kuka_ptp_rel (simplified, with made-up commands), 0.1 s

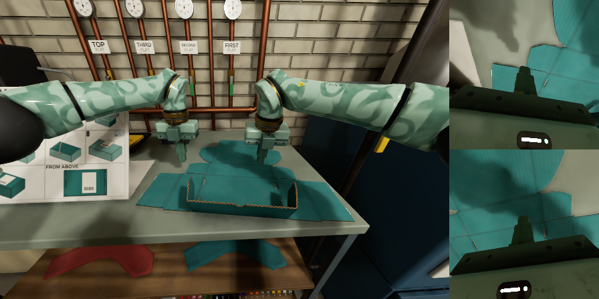R joints 135 12 -102 66 -108 103 20, 689 -71 906, 20 0 -98, 1 -100 0, 0. L joints 136 21 -108 61 -104 115 -1, 680 178 904, -2 0 -100, 0 -100 0, 0. Torso joints 101. Base. Head 5 28. Camera 280 8 1155, 88 8 -47, 9 -100 0

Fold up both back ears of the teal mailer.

R: PTP_REL {A1 -0.29, A2 -0.26, A3 -0.05, A4 -0.50, A5 -0.02, A6 -0.24, A7 -0.11}
L: PTP_REL {A1 -0.26, A2 0.04, A3 -0.03, A4 -0.14, A5 -0.05, A6 -0.25, A7 -0.05}
